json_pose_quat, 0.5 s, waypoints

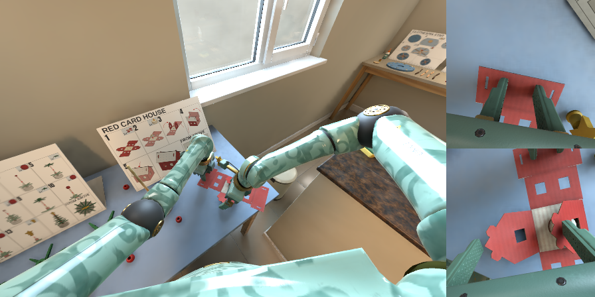R 372 -67 69, 17 33 -93, 86 -51 -2, 110. L 501 17 13, 0 0 -100, 85 -52 0, 36. Base. Camera 119 -11 626, 66 -9 -75, -14 -99 0
{"right": {"position": [0.372, -0.067, 0.069], "rotation": [0.104, -0.854, -0.484, -0.159], "gripper": 0.110}, "left": {"position": [0.501, 0.017, 0.013], "rotation": [0.000, 0.873, 0.488, 0.001], "gripper": 0.036}, "base": [0.000, 0.000, 0.000]}

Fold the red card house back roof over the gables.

{"right": {"position": [0.421, -0.099, 0.070], "rotation": [0.102, -0.855, -0.483, -0.159]}, "left": {"position": [0.501, 0.017, 0.009], "rotation": [-0.003, 0.871, 0.492, -0.003]}}
